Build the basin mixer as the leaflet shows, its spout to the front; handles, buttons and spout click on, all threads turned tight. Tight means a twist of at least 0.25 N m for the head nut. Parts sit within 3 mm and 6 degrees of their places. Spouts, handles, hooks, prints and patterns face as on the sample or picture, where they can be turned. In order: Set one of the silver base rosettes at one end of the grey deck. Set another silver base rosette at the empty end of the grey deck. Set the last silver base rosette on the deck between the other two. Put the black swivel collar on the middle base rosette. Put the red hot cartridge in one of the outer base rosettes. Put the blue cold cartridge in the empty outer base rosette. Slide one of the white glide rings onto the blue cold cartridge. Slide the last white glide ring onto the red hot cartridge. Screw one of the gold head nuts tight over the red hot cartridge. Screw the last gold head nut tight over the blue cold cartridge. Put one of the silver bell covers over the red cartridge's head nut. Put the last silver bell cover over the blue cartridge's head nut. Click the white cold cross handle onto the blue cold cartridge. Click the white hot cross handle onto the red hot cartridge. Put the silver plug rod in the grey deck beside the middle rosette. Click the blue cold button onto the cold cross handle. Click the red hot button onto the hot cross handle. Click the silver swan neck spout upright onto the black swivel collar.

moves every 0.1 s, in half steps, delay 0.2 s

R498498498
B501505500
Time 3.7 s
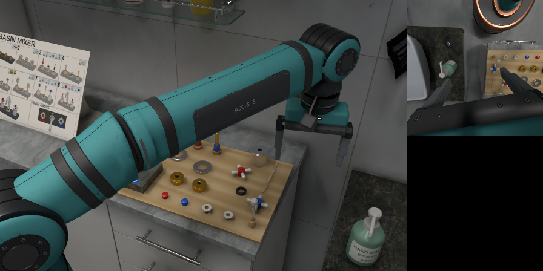C535 R553625409500600500402500519110

B504517500
B508532500
B511544500
B512551501
R498498498 B512551501
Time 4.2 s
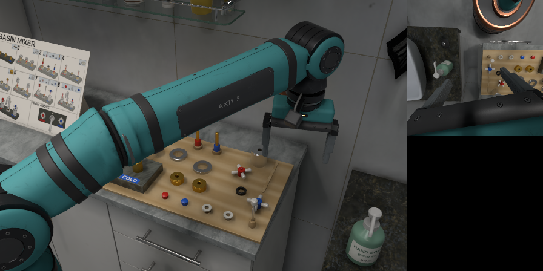C535 R545625413500600500402500519110

B510544500
B507531500
B504516500
hold
hold
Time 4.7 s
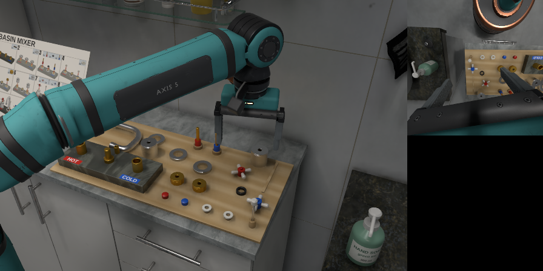C535 R523625423500600500402500519110

hold
hold
hold
R495502505
R489508514500502500500
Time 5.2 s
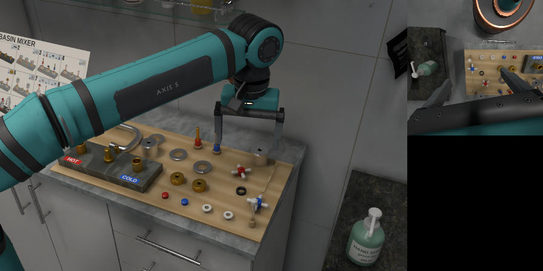C535 R523625423500600500402500519110

R482528535500504500500
R473550552500508500462
R466568569500508500500
R462578577500510500500
R461580583502510498500
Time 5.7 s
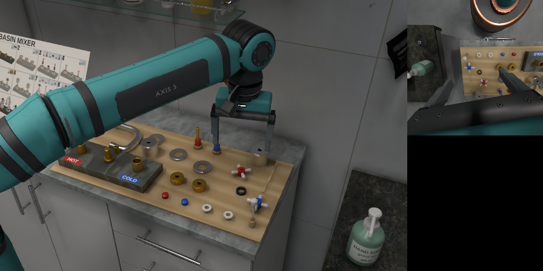C535 R520631430500600499402500522093

R459582582502510498500
R459582582502510500500
R459584582502510500500
R461584583502510500500
R459584582502510500500
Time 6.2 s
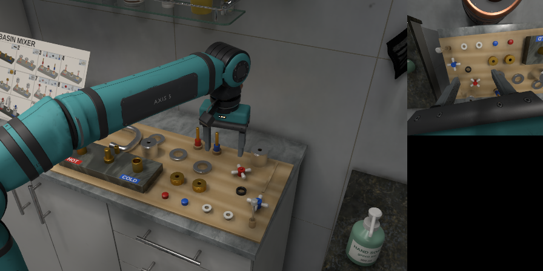C535 R512650448500600499404500530072

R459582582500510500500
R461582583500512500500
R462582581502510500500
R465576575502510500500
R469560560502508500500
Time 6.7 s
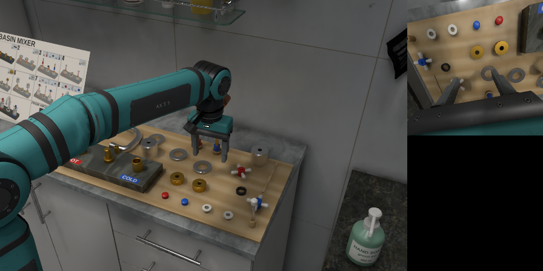C535 R503669467500600499407500537072

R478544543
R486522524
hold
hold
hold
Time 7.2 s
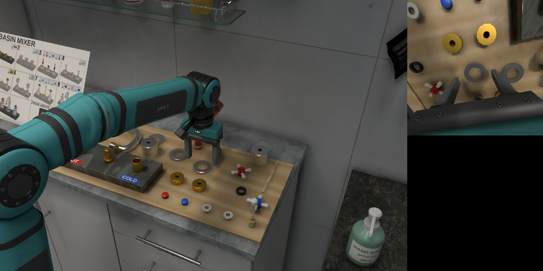C535 R498681478500600500409500541072

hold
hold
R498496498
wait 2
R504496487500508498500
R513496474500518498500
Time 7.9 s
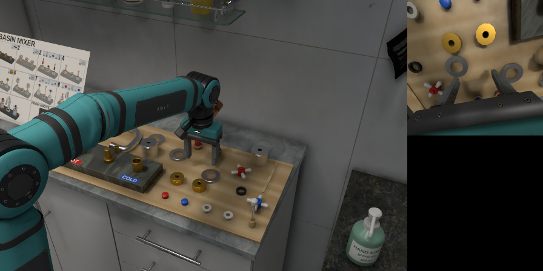C535 R498680478500600500409500541072

R521496461500528500500
R526496456500532500500
R526498456500532500500
R521498463500526498500
R512498476500518500500
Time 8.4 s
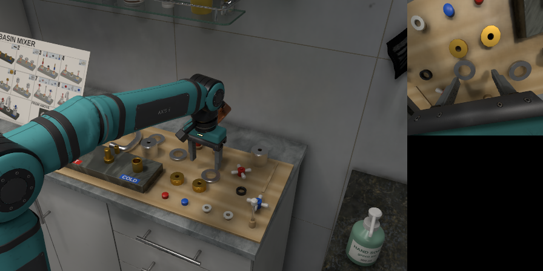C535 R501680472500600500416500554072

hold
hold
hold
R498512498
R500526498500498498500
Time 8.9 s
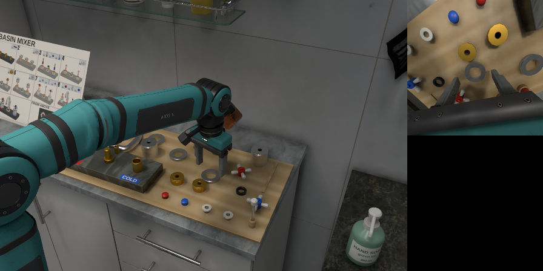C535 R504680467500600500423500564072

R500538500
R498536500
R498524500
hold
hold
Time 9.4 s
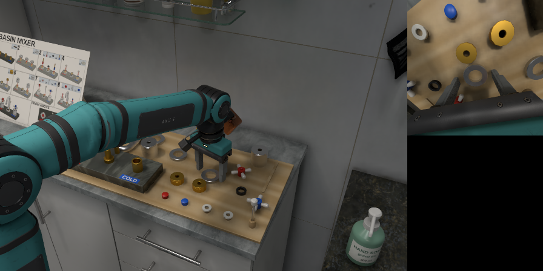C535 R504686468500600500423500564072

R498498498500500500460
R498498498500500500460
R498498498500500500460
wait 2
R498498500500500500460
R498498500500500500490
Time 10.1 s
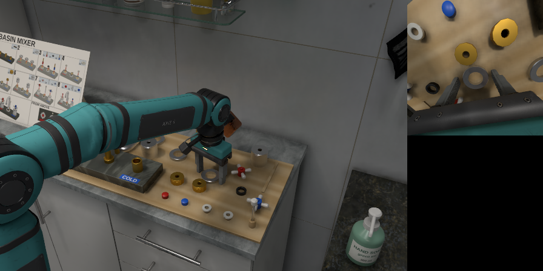C535 R504688467500600500423500564062

R498498500500500500490
R498498500500500500490
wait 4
R496480497
R494458499
R478432498
R458416499
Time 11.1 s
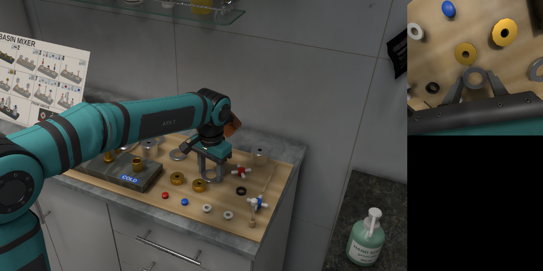C535 R504687468500600500423500564054

R427418499
R402430501
R386448502
R378460503
R374472502
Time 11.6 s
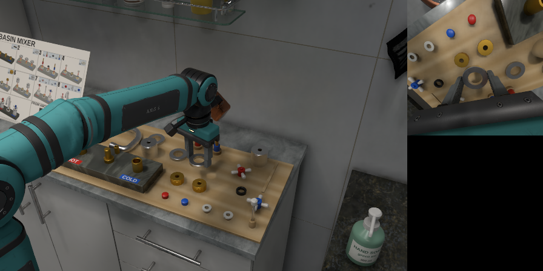C535 R494672468501600500423501564054

R372482502
R374492502
R382500502500498500500
R404510502
R431514500
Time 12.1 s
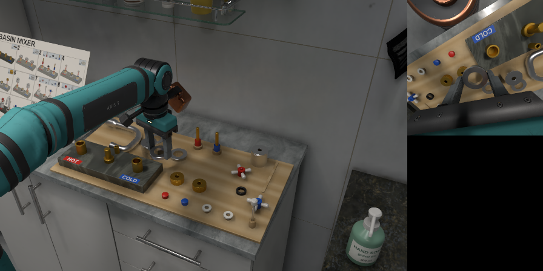C535 R466666468501600500423501564054

R462512499
R484506499
hold
hold
hold
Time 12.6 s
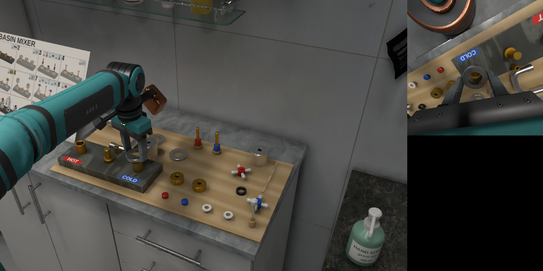C535 R452668468501600500422501563054

hold
R500508498
R501520496
R501526496502500502500
R501526496
R498532498
R498540498500500500500
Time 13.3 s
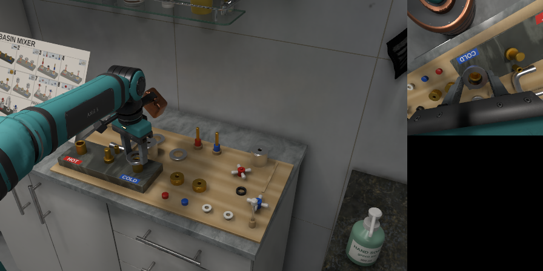C535 R452671468501600500422501563054

R498540500
R500532498
R500518498
hold
hold
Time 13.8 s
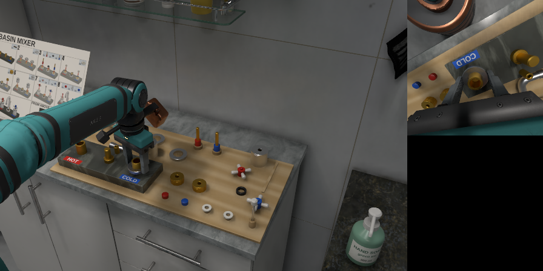C535 R452680468500600500422500563054

hold
R498498498500500500513
hold
hold
hold
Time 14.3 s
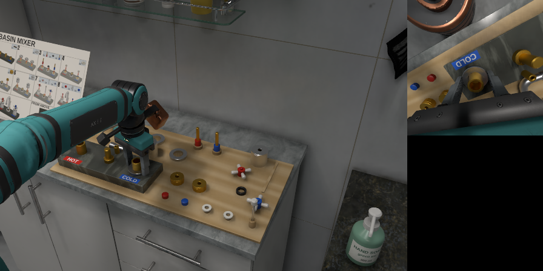C535 R452681468500600500422500563064

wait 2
R502482502
R509464508500500500505
R530452526
R555452546
R578462566
R588474576500502500500
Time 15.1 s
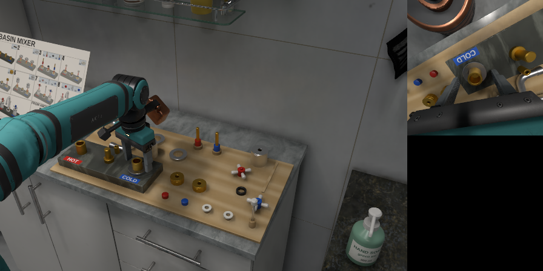C535 R454676470500600500422500563072

R594486579
R590500577
R574518562
R551536543
R528544523
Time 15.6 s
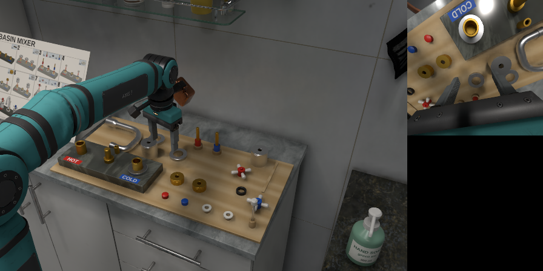C535 R473671486499600500423500564072

R511546508
R502532502
hold
hold
hold
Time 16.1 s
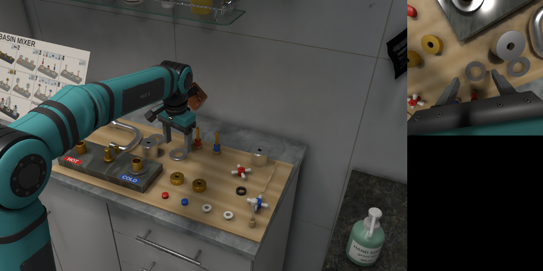C535 R480680492500600500423500564072

R498512498
R498526498
R498538498
R498536498
R498524500
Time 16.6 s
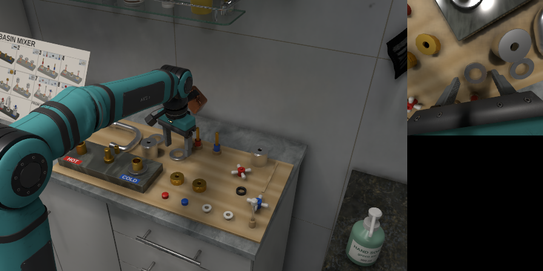C535 R480684493500600500423500564072

hold
hold
R498498498500500498460
R498498498500500498460
R498498498500500500460
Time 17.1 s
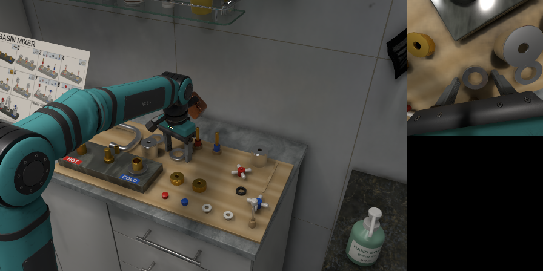C535 R479688493500600500423500564072

R498498498500500500490
R498498500500500500490
R498498500500500500490
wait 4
R498478498
R496456497
R482426497
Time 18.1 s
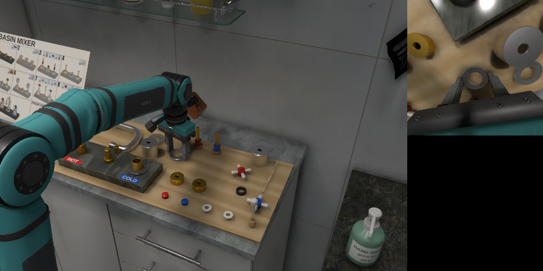C535 R479688493500600500423500564055

R462408497
R434406496
R410416494
R390432493
R379446493
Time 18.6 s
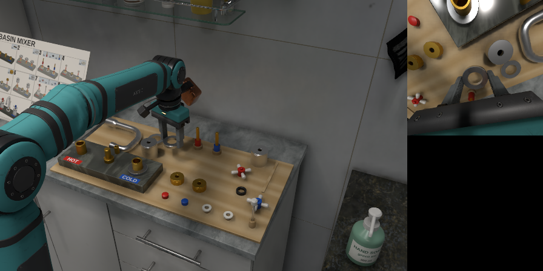C535 R474673492500600500423500564055

R373460494
R371472494
R369482493
R369488493
R369498493
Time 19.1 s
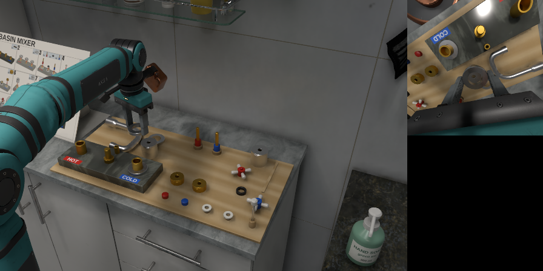C535 R448662491501600500423501564055

R369506493
R373516494
R383526494
R411536497
R444538496
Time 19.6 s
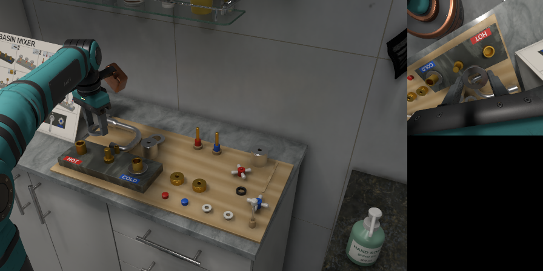C535 R419662489501600500423501564055

R474528497
R490514498
hold
hold
hold
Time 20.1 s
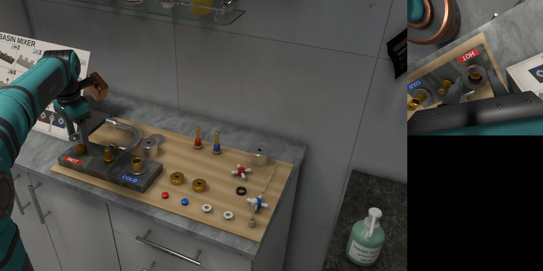C535 R407669489500600500423500564055

hold
hold
R502498498
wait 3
R500508498
R500518498
R500524498
R500526498
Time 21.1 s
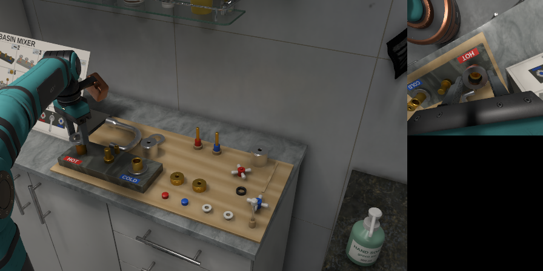C535 R407669489500600500423500564055

R500534498
R500540498
R500538498
R500530498
R500518498
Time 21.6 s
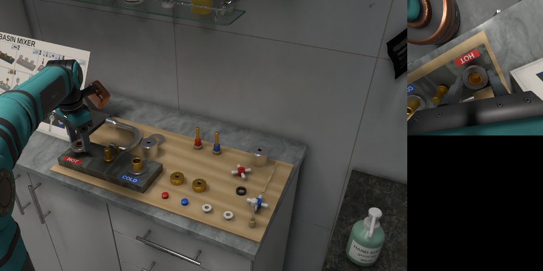C535 R407676489500600500423500564055

hold
hold
hold
R500498498500500500512
hold
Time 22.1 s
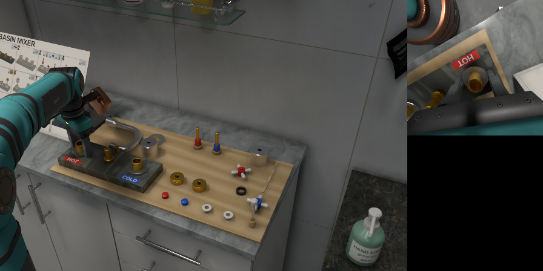C535 R407681489500600500423500564055

hold
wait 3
R502482498
R508466501
R532450512
R559448523502500500506
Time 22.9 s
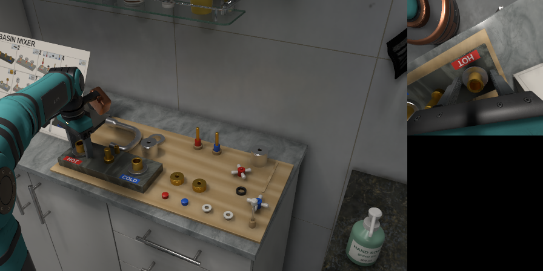C535 R407680489500600500423500564067

R584456533
R599464540
R608476543
R612486546
R612494546
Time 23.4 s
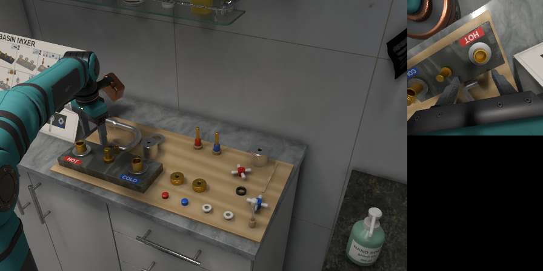C535 R420671495500600500423499564073

R612500546
R612508544
R608516543
R597530539
R582542533
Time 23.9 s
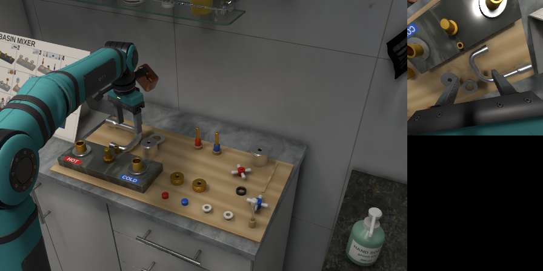C535 R444670506499600500423499564073

R553546520
R525544508
R506528501
hold
hold
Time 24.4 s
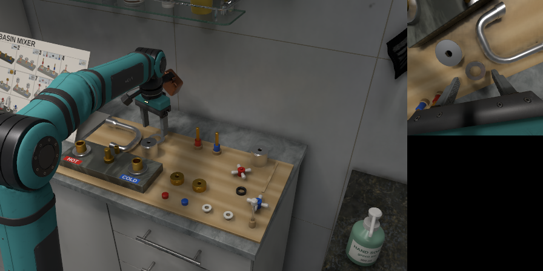C535 R460679512500600500423500564073

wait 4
R498498500
hold
hold
hold
R498512498
R498526498
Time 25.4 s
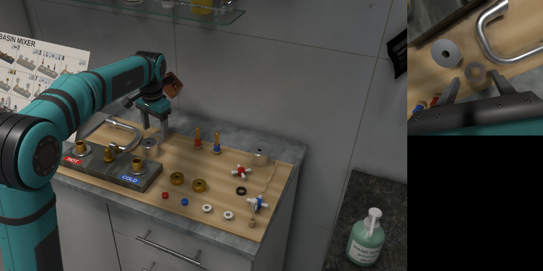C535 R460681513500600500423500564073

R498538498
R498536498
R500524498
hold
hold
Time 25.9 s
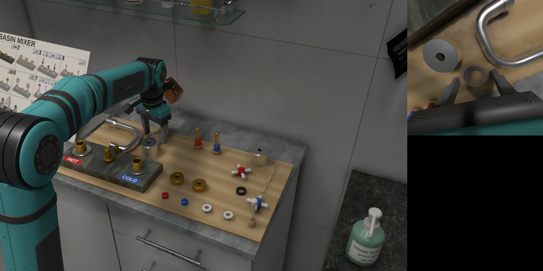C535 R460686513500600500423500564073

R498498500500500500460
R498498500500500500460
R498498500500500500460
R500498498500500500490
R500498498500500500490
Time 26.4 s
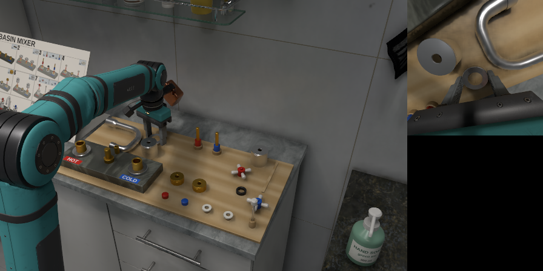C535 R460688513500600500423500564055

R500498498500500500490
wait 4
R498480498
R498460498
R497430495
R492414490
R473410471
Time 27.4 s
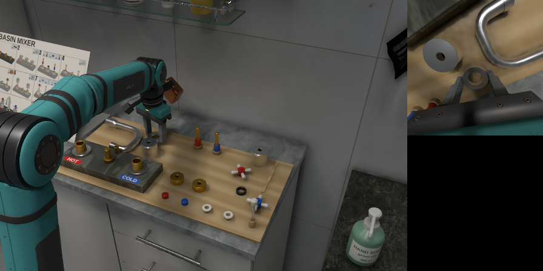C535 R460684513500600500423500564054

R452420449
R434438427
R423458416
R416476410
R417486408
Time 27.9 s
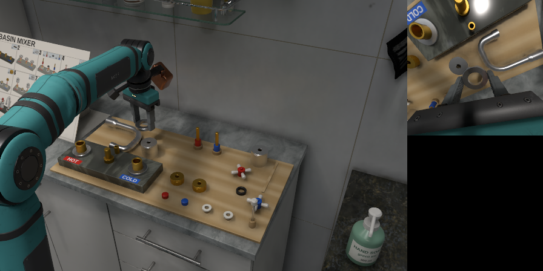C535 R452667503500600501423500564054

R416494410
R422500413
R437504430
R454504447
R475502471
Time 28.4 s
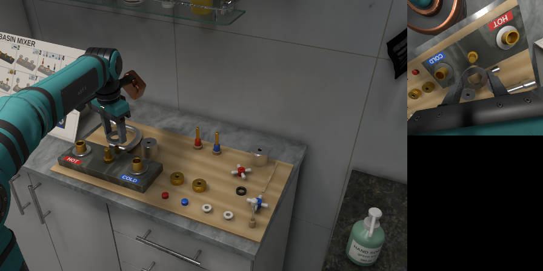C535 R434666483500600500423500564054

hold
hold
hold
hold
R498508498
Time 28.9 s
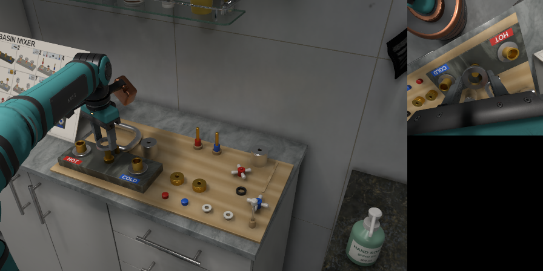C535 R429666479500600500423500564054

R498518498
R500522498
R500522498
R500524498
R500532498
R500540498
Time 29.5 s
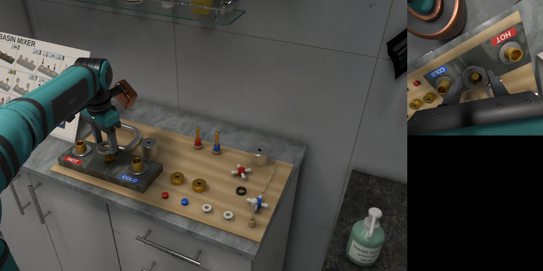C535 R429670479500600500423500564054

R500544498
R498538498
R498528498
R500514498
hold
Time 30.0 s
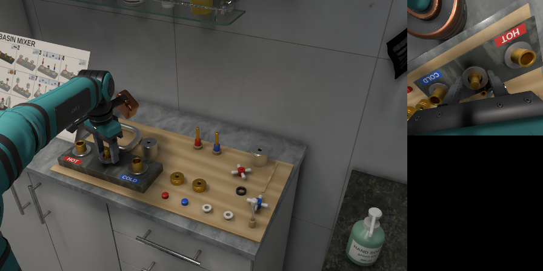C535 R429679478500600500423500564054

R500500498
hold
hold
R498498498500500500513
hold
hold
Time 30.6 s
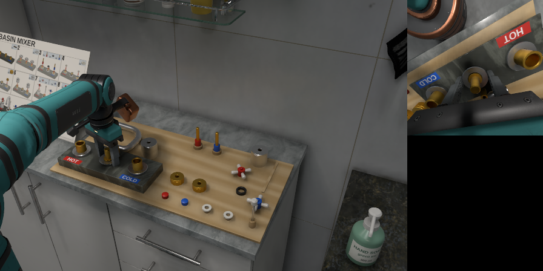C535 R429681479500600500423500564054

R500498498
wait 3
R500480498
R500460498
R503434496
R511420496
R539422487500498500500
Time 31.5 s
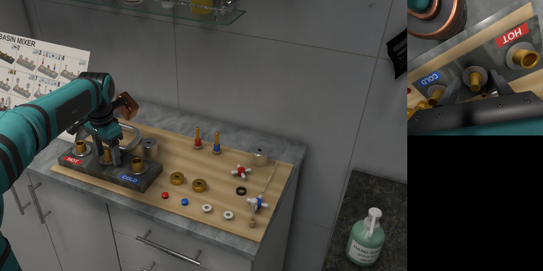C535 R429678478500600500423500564067

R569432480500496500478
R597452470500492500500
R612466465500490498500
R620480462498490498500
R623488461498490498500
